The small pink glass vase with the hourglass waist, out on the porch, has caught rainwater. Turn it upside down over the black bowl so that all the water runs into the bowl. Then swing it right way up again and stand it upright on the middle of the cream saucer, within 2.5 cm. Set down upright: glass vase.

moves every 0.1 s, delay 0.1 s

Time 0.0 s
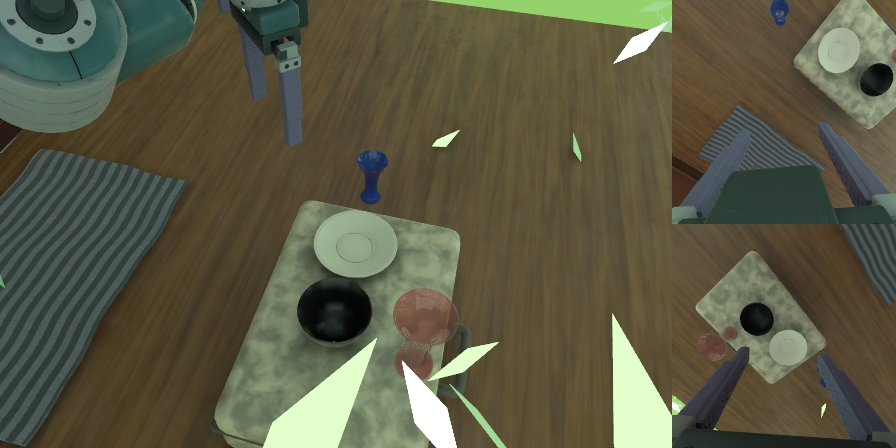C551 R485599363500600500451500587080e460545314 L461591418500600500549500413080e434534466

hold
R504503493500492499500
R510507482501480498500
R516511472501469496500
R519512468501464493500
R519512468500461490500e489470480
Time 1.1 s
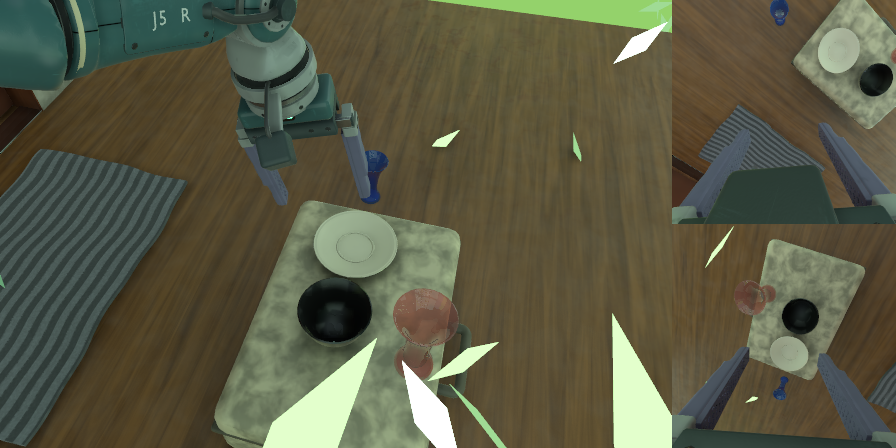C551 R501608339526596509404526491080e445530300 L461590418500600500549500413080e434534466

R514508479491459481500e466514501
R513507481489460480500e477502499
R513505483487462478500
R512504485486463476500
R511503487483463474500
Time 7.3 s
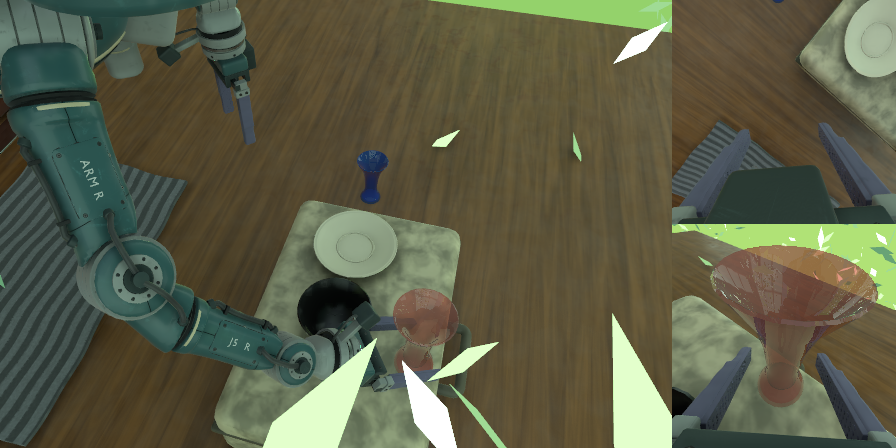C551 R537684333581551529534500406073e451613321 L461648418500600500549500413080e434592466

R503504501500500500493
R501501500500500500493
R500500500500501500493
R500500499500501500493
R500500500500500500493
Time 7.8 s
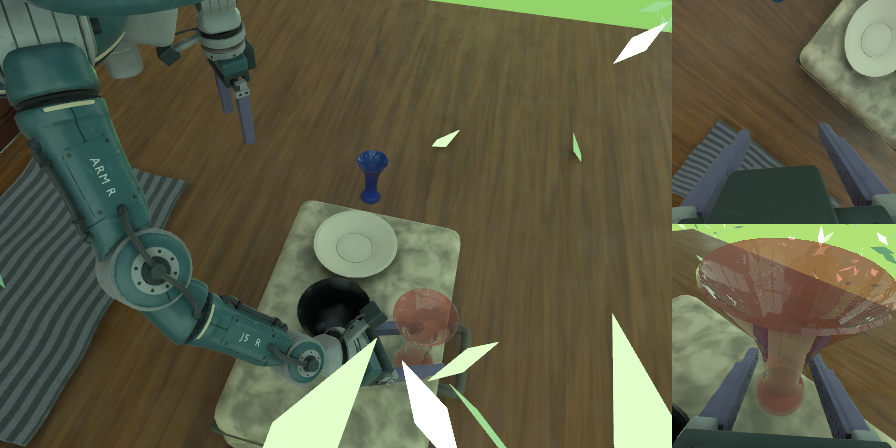C551 R538685334581551529534500406054e452614323 L461648418500600500549500413080e434592466

R500500500500500500493
R500500500500500500493
R500500500500500500493
R500500500500500500493
R500500500500500500493
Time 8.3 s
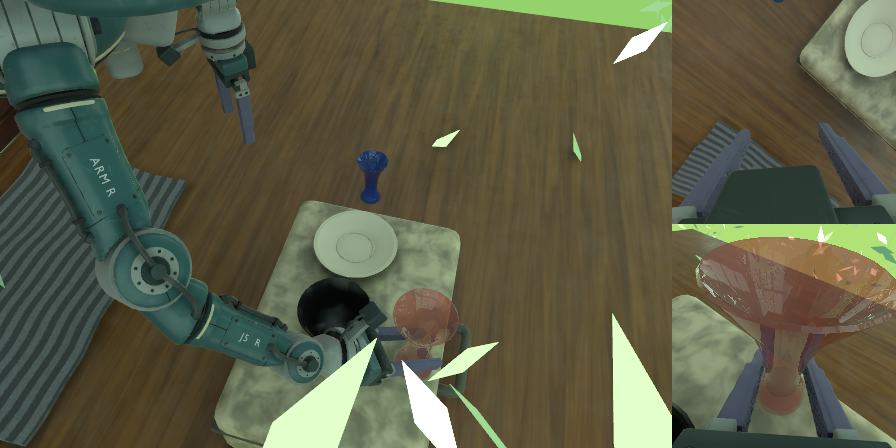C551 R538685334581551529534500406038e453614323 L461648418500600500549500413080e434592466

R500500500500500500493
R500500500500500500493
R500497500
R500492500500500501493
R499481501500500500504
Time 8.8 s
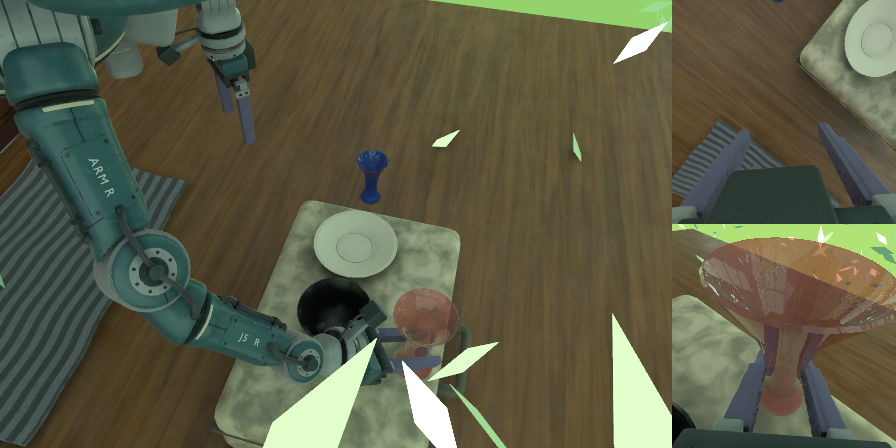C551 R538684334581552529534500406034e452613321 L461648418500600500549500413080e434592466

R497472504500501500500
R492466511501502500500
R486465520503503500500
R479470531506504501500
R473477539508506502500
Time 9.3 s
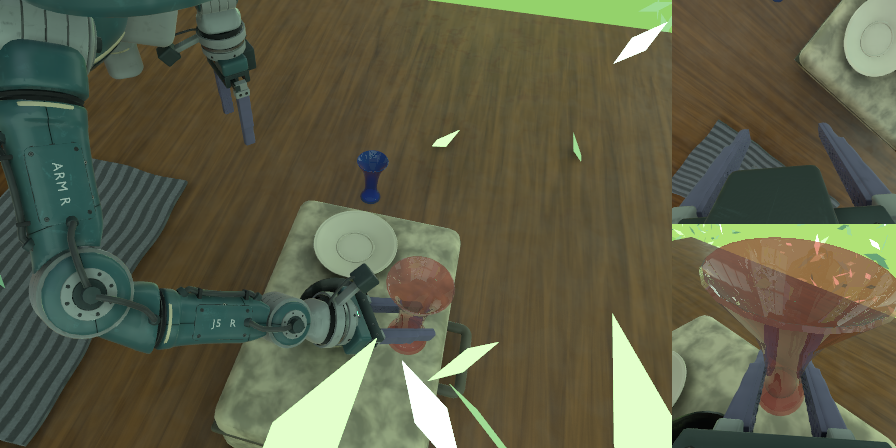C551 R532669341581552526529504404034e438608312 L461648418500600500549500413080e434592466

R470485544511507502500e461518519
R469490545515507502500e460521527
R469493545518507503500
R470495544521507504500
R472496541523506504500
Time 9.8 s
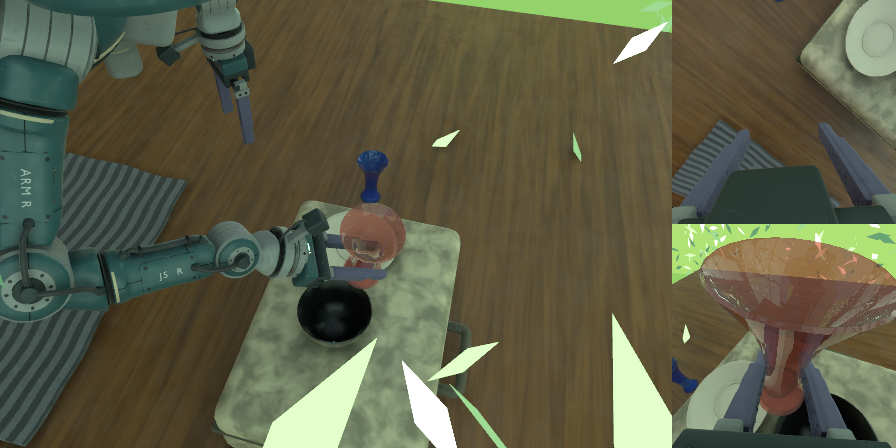C551 R516664364582550529514531406034e419617325 L461648418500600500549500413080e434592466

R476497536524505503500
R481498529523504502500
R484498523522503502500
R489498516517502502500
R494499510512501501500
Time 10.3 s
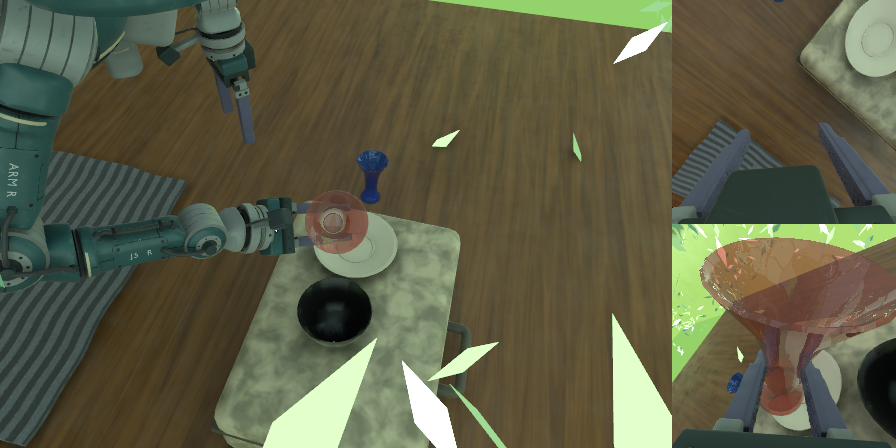C551 R506663378583539540506565425034e410618332 L461648418500600500549500413080e434592466

R498499504506500500500
R500499501502500500500
R500499500
hold
hold
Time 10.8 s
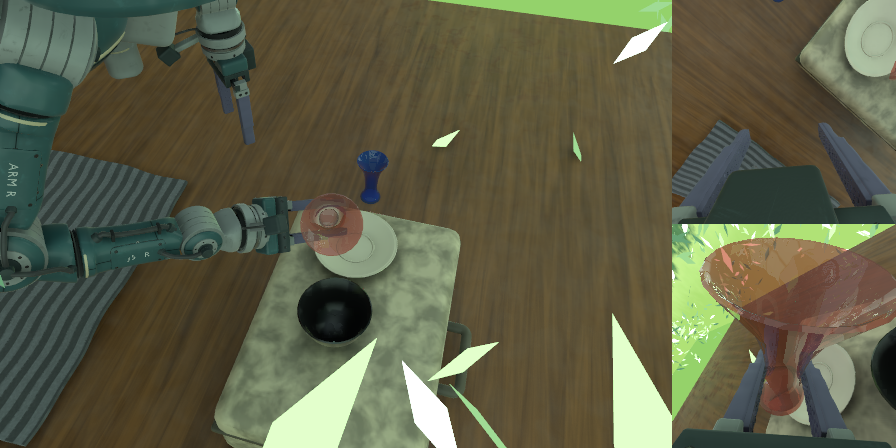C551 R505663380583537542505570428034e410617332 L461648418500600500549500413080e434592466

R500500502503500500500
R500499503508500501500
R500498506515500501500
R500497506521499501500
R500497505523499502500
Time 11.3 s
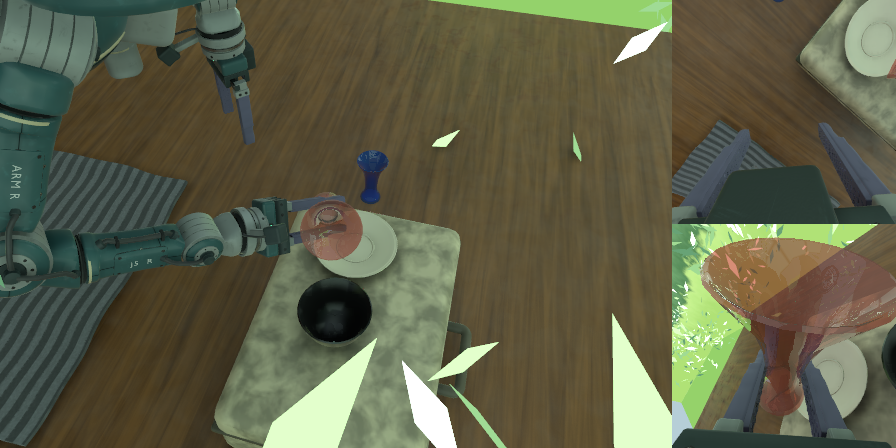C551 R505662382582529549505583444034e414617329 L461648418500600500549500413080e434592466

R500497502522500502500
R500497500520500502500
R500498499517500502500
R500498499515500501500e514500494
R500498498514500501500
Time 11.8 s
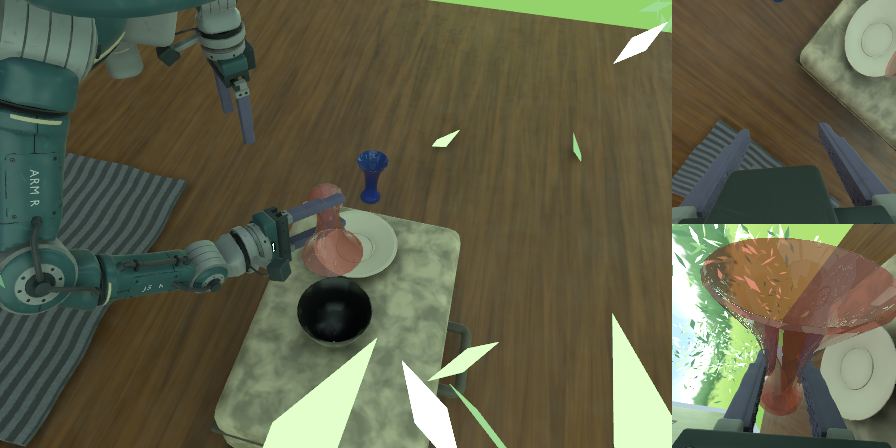C551 R505661382581512557502597476034e421617324 L461648418500600500549500413080e434592466

R501497497514500501500
R501496497514500501500
R501495496514500501500
R501493495514500501500
R501491494514500501500
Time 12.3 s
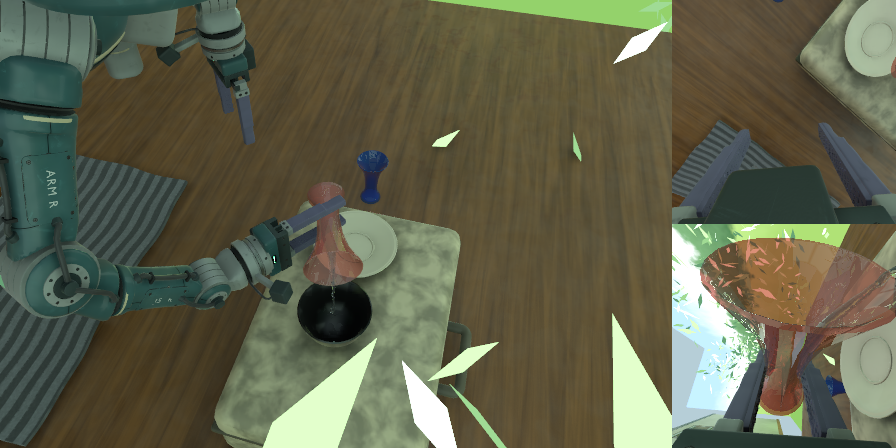C551 R505659380581498558500600502034e427618324 L461648418500600500549500413080e434592466

R501490493514500502500
R501489492514500502500
R501488491515500501500
R501488491515500500500
R501489491514500501500
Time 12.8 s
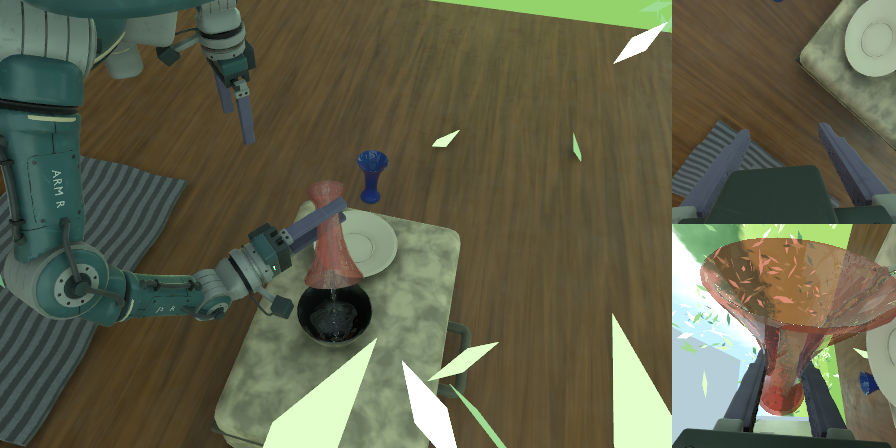C551 R505653376581485556498596529034e429618323 L461648418500600500549500413080e434592466

R501488489516500502500
R502485486519500502500
R502481482523500501500
R503477477527500502500
R503475474531500502500
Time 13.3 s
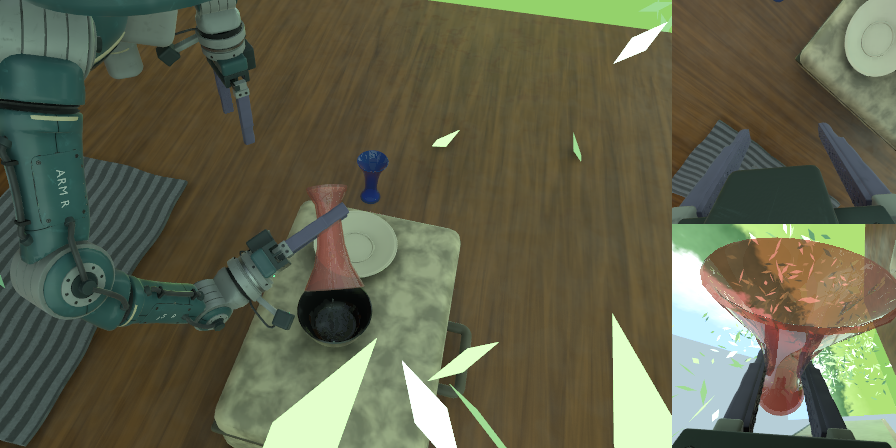C551 R506644368582468547495578562034e430618323 L461648418500600500549500413080e434592466

R503474472533501502500
R503476471535501503500
R503480470535500503500
R502486471533500502500
R502491473529500502500
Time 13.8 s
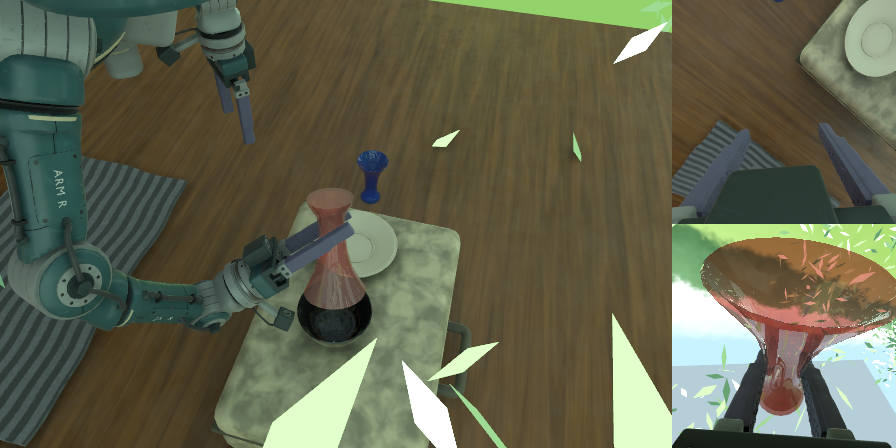C551 R507633352584450521493528596034e429618324 L461648418500600500549500413080e434592466

R502496479522500502500e501500501
R502498487513500501500e502500500
R502499494507500500500e501500500
R501500498
hold
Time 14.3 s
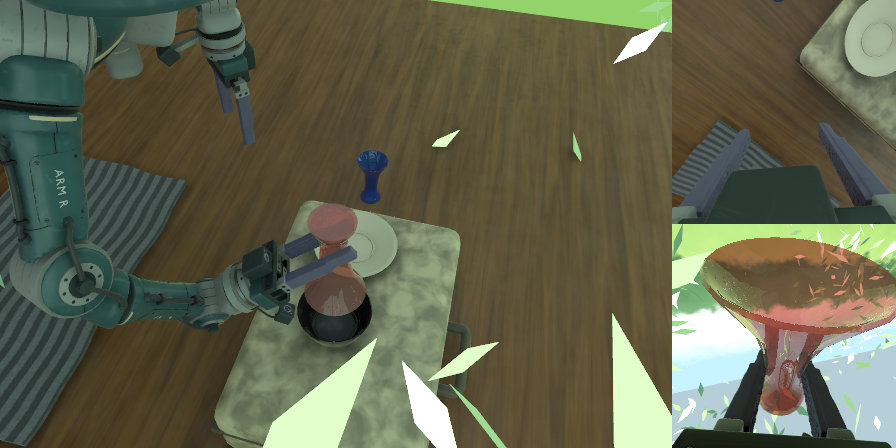C551 R508632346585448509493505600034e429618324 L461648418500600500549500413080e434592466

hold
R501499502495500500500
R501500504489500500500
R501500507481500499500
R502502510474500498500
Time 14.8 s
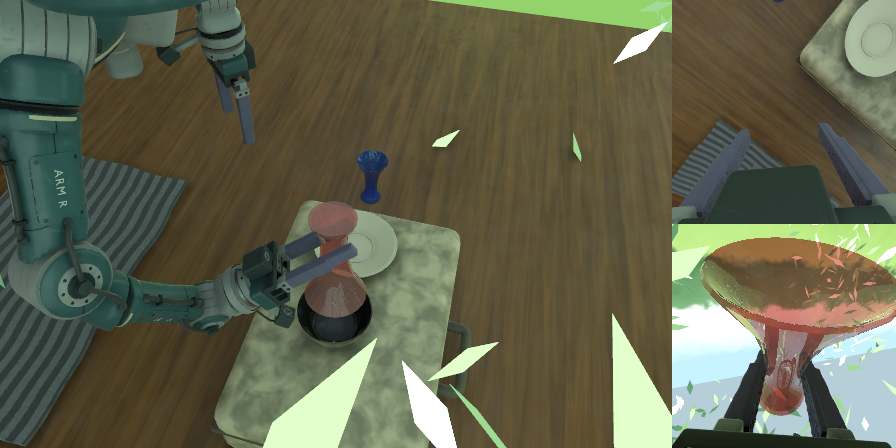C551 R508633348585450516493519598034e429617322 L461648418500600500549500413080e434592466

R503504516466499497500
R503508520460498496500
R504510524457497495500
R504513526456497495500
R505516528455497495500e506484483
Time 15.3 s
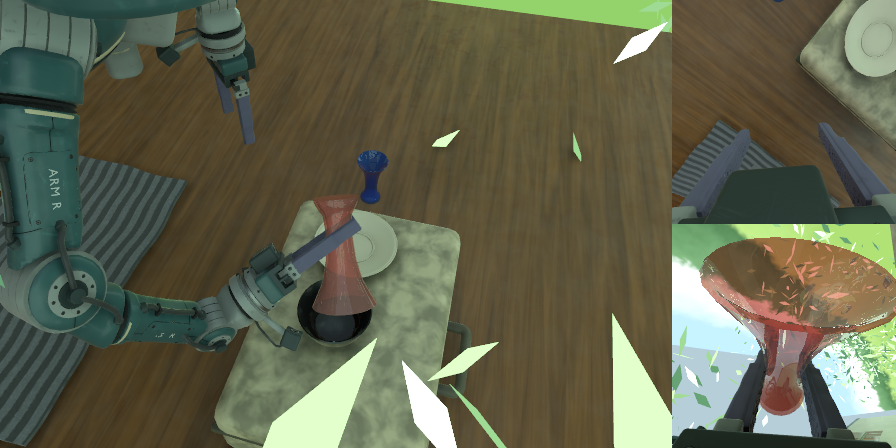C551 R510637359580468550494579561034e432612315 L461648418500600500549500413080e434592466

R505518527456496494500
R504520528456495493500
R505522528456495493500
R505523527456495492500
R505524526456494491500
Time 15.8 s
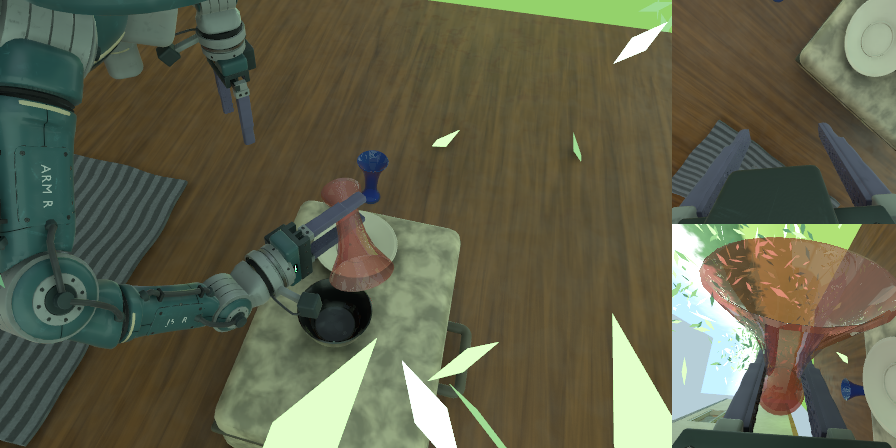C551 R512648373574508567503599485034e433607311 L461648418500600500549500413080e434592466

R505525525456494490500
R505526523456494489500
R505526521457494488500
R505526519458494487500
R505527515459494486500
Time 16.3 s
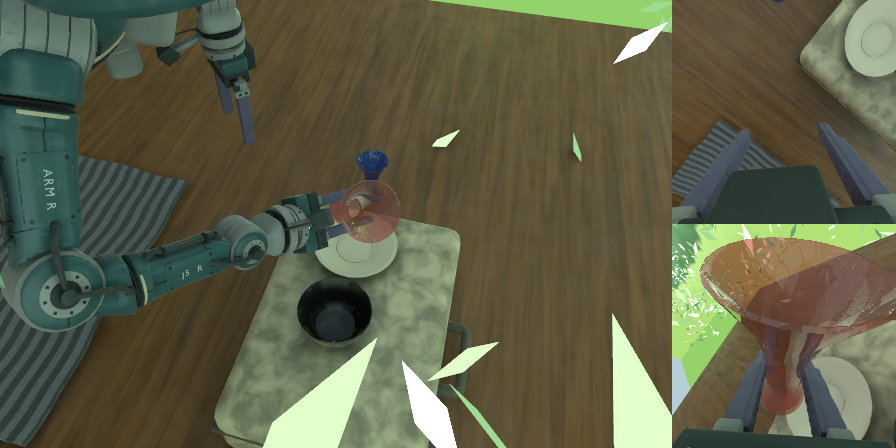C551 R515662385572543554525556421034e430616321 L461648418500600500549500413080e434592466

R505527512461495486500e492522540
R503525508467496488500e490518538
R501521504475497491500e491512533
R501516501483498494500e493507523
R501510499491500496500e496504515
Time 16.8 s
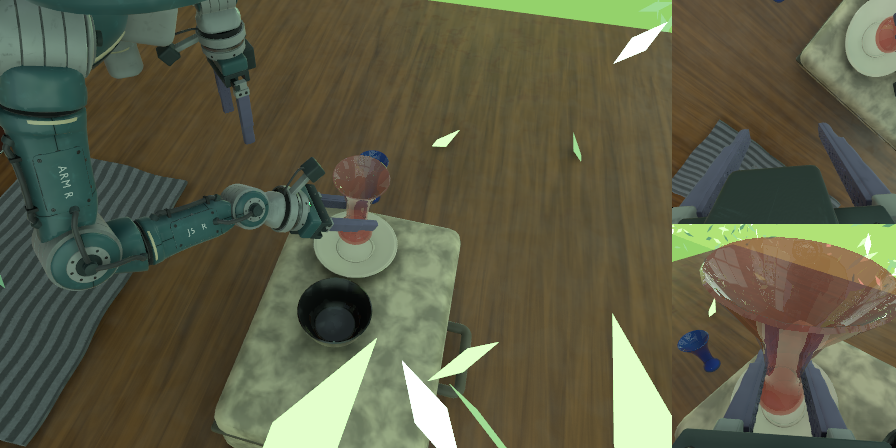C551 R516674389579552533537503407034e427624339 L461648418500600500549500413080e434592466

R501505499496500498500e498502507
hold
hold
R500502500
R499506500
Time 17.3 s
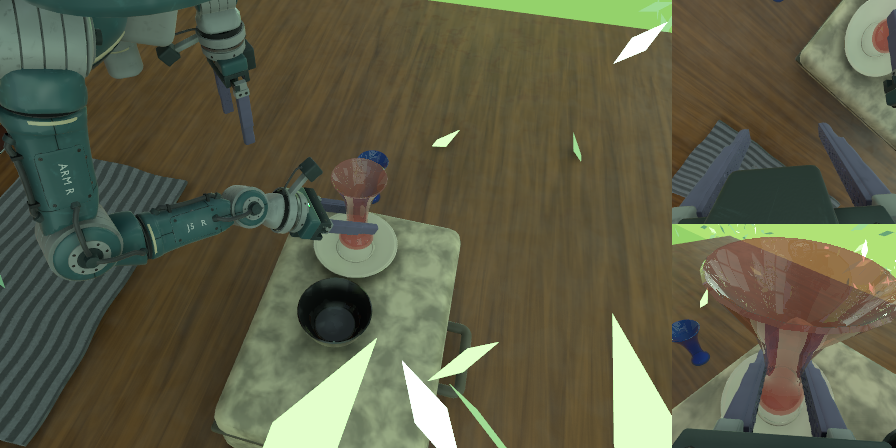C551 R517676388580552531537499407034e426625341 L461648418500600500549500413080e434592466

R500511500501500500500
R500513500
R500512500
R500509500
R500507500
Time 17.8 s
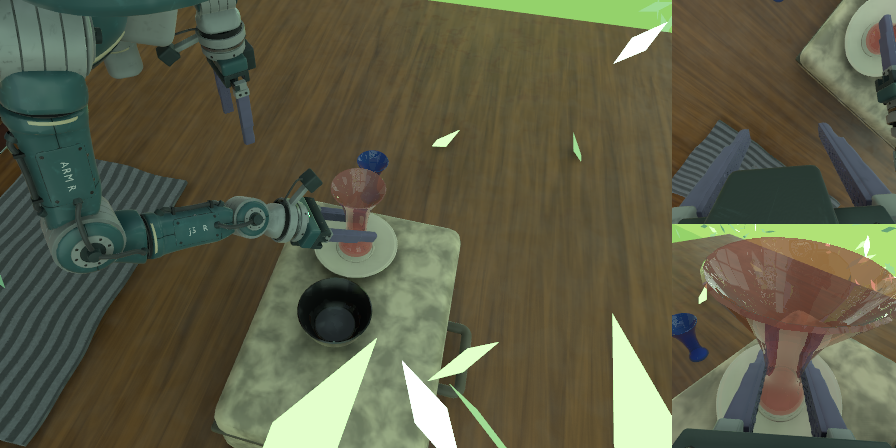C551 R516682388580552532537500407034e426626344 L461648418500600500549500413080e434592466

R500505500
R500503500
hold
hold
hold
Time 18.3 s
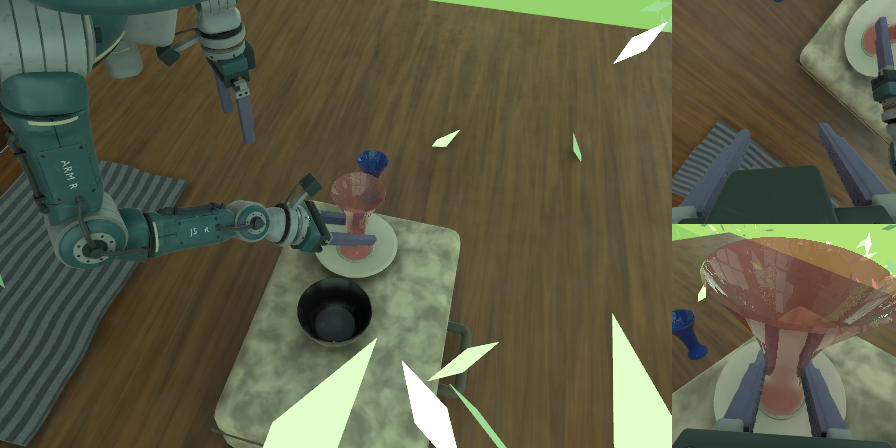C551 R516684388580552532537500407034e426626345 L461648418500600500549500413080e434592466

R500500500500500500522
hold
hold
hold
hold
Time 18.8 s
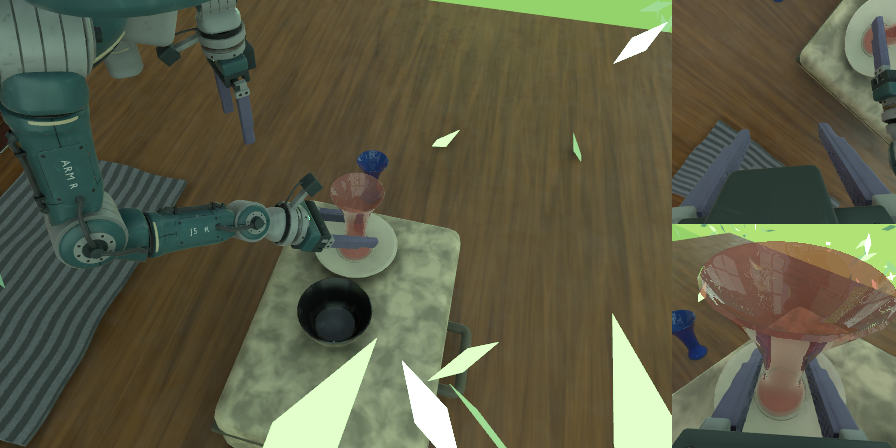C551 R517683388580552532537500407055e426626345 L461648418500600500549500413080e434592466

hold
R498499498500500500505
R494496497
R486490494500500500513
R477483491
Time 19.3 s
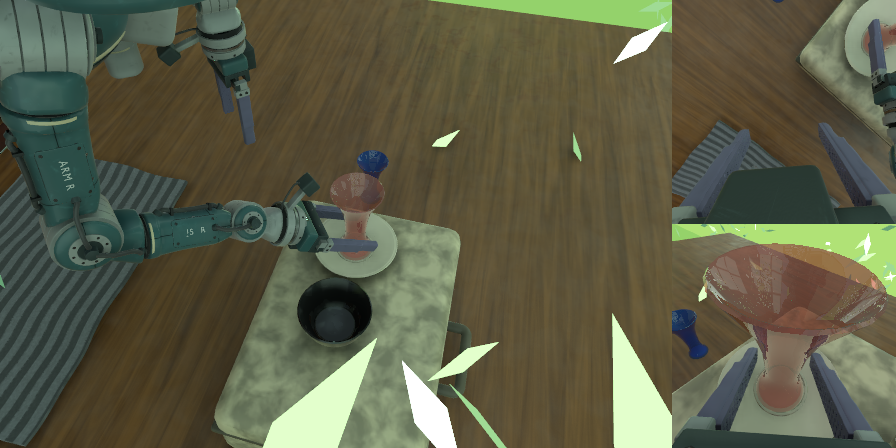C551 R514681387580552532537500407070e423625343 L461648418500600500549500413080e434592466

R469477487500500500510
R465471485
R466468486
R471469488
R478475491
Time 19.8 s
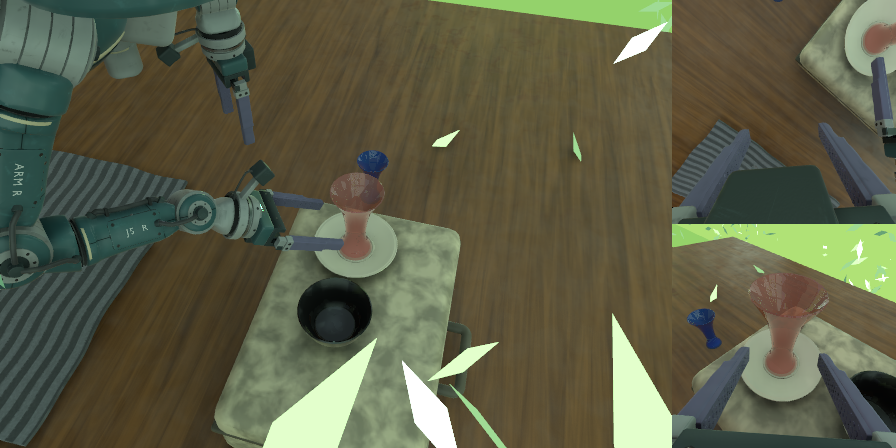C551 R497667380579552532537500407080e408616331 L461648418500600500549500413080e434592466

R486482494e481487496
R493490497e488493501
Re495497501
hold
hold
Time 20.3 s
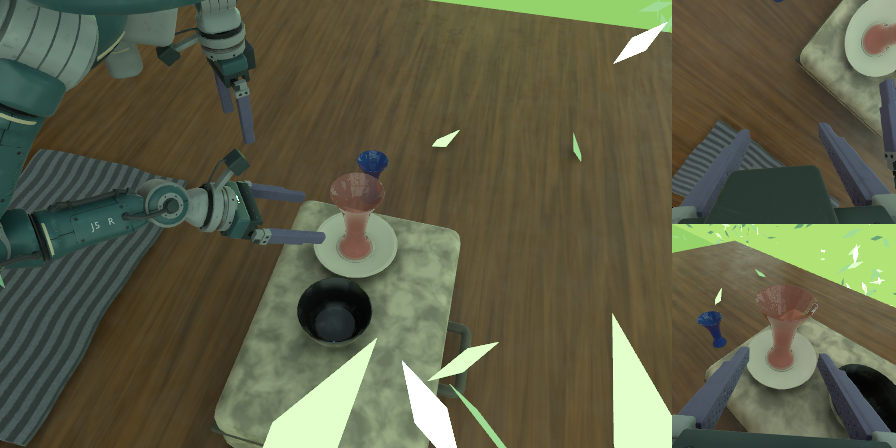C551 R493662379579552532537500407080e402612330 L461648418500600500549500413080e434592466

hold
R500499500
hold
hold
hold
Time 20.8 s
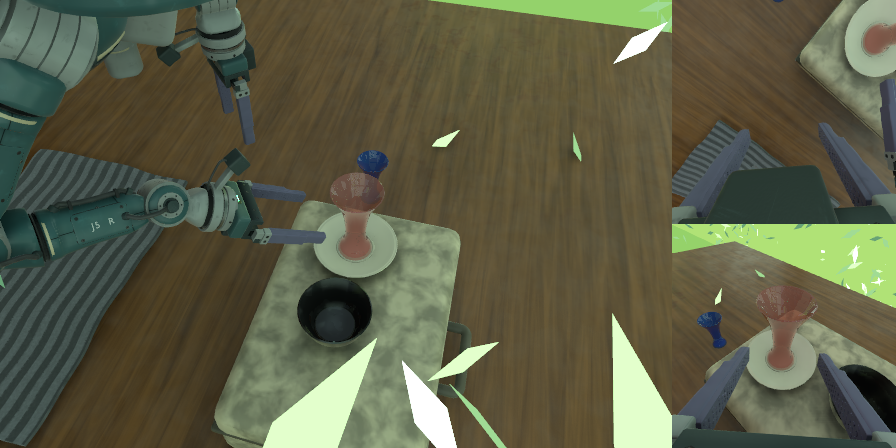C551 R493662379580552532537500407080e402612330 L461648418500600500549500413080e434592466

hold
hold
hold
hold
hold
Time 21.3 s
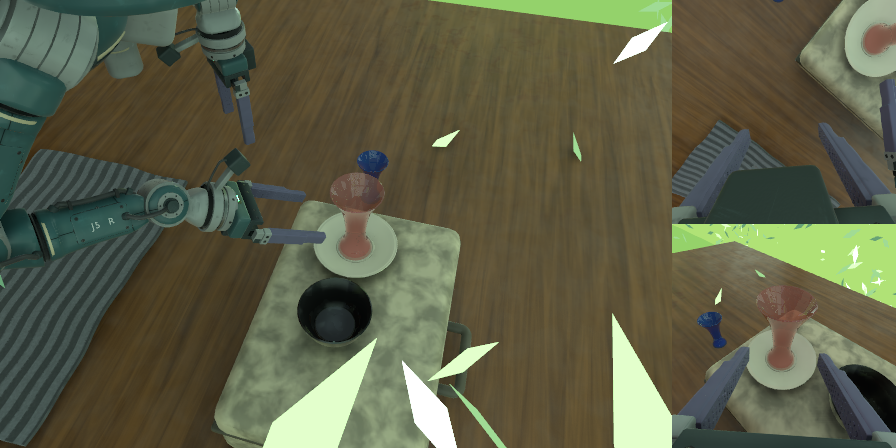C551 R493662379579552532537500407080e402612330 L461648418500600500549500413080e434592466

hold
hold
hold
hold
hold
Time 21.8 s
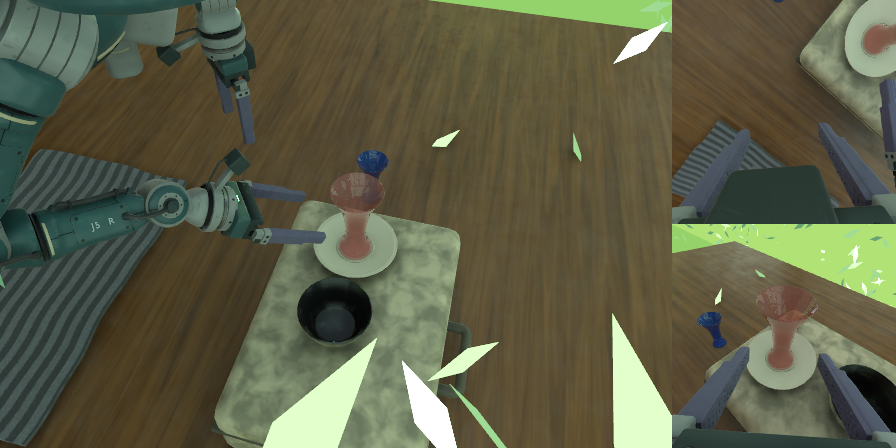C551 R493662379579552532537500407080e402612330 L461648418500600500549500413080e434592466

done
